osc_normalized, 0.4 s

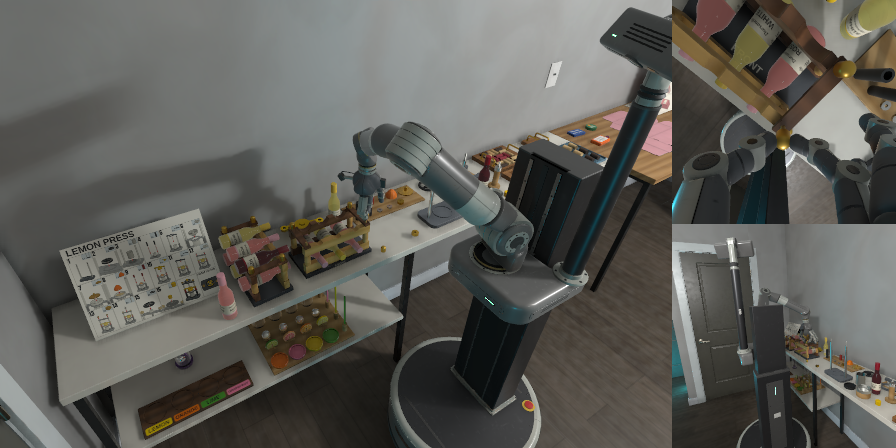R 204 -455 987, -3 -2 -100, -76 -64 3, 13, tips 0 -20 175, 30 95 177, 0 16 177, -30 95 176. Base. Camera 911 565 1906, -39 -68 -62, -86 50 -1

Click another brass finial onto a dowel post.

[0.001, -0.009, -0.060, 0.000, 0.000, 0.000, 1.00, 0.000, 0.000, 0.000, 0.000, 0.000, 0.000, 0.000, 0.000, 0.000, 0.000, 0.000, 0.000, 0.000, 0.000, 0.000]
